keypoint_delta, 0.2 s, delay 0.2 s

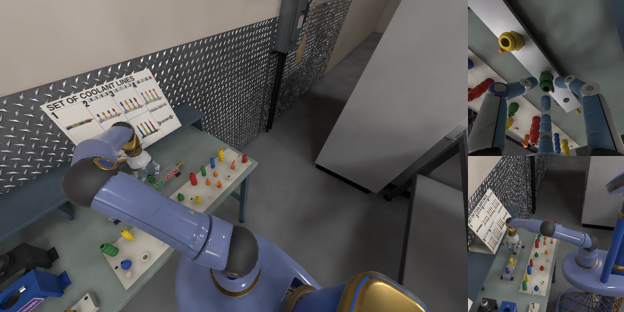R -394 643 471, 0 100 -1, 29 1 96, 34, tips 0 -25 146, 22 12 146, -21 12 147. Base. Camera 729, 0 74 67, 100 0 0

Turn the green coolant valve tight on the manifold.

R500500500547501503451500497t500501500i500500500m500500500 B500500500
